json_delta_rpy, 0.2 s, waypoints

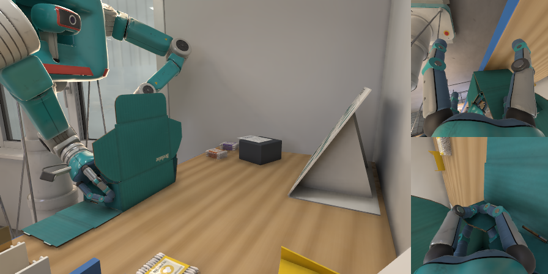R 363 -132 818, 81 -12 -57, -29 77 -57, 2, tips 0 -8 122, 8 0 123, 0 7 122, -7 0 123. L 290 156 842, 28 -35 -89, 70 71 -6, 126, tips 0 74 123, 74 0 123, 0 -76 122, -85 0 116. Base. Camera 747 -558 1057, -33 92 -20, 94 33 -2

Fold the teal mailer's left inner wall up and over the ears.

{"right": {"position": {"x": -0.5, "y": -2.3, "z": -7.5}, "rotation": {"roll": -1.1, "pitch": -2.1, "yaw": -0.5}, "grip": 0.00, "thumb": {"thumb_x": 0.0, "thumb_y": 14.0, "thumb_z": -9.0}, "index": {"index_x": -22.8, "index_y": 0.0, "index_z": -15.8}, "middle": {"middle_x": 0.0, "middle_y": -22.6, "middle_z": -15.7}, "ring": {"ring_x": 22.4, "ring_y": 0.0, "ring_z": -15.8}}, "left": {"position": {"x": 9.8, "y": 1.7, "z": 10.5}, "rotation": {"roll": 2.6, "pitch": 2.4, "yaw": -8.4}, "grip": 0.99, "thumb": {"thumb_x": 0.0, "thumb_y": -5.0, "thumb_z": 0.0}, "index": {"index_x": -7.0, "index_y": 0.0, "index_z": 0.0}, "middle": {"middle_x": 0.0, "middle_y": 8.0, "middle_z": 1.0}, "ring": {"ring_x": 12.0, "ring_y": 0.0, "ring_z": 7.0}}}
